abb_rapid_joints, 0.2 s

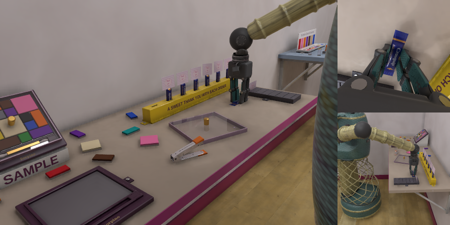R joints 114 36 49 100 -73 -62 -61, 763 -180 18, 0 0 -100, 91 41 0, 26. Torso joints 563. Base. Camera -159 508 388, 87 -35 -35, -40 -92 -5
MoveAbsJ [114.1,35.6,48.9,100.4,-73.4,-61.8,-60.7], vmax, fine, tool0;
g_MoveTo 25.8;
Set_torso [563.0];
Set_base [0.0,0.0,0.0];

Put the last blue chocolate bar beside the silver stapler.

MoveAbsJ [114.5,36.0,49.7,100.9,-73.4,-62.9,-60.3], vmax, fine, tool0;
g_MoveTo 24.0;
Set_torso [564.8];
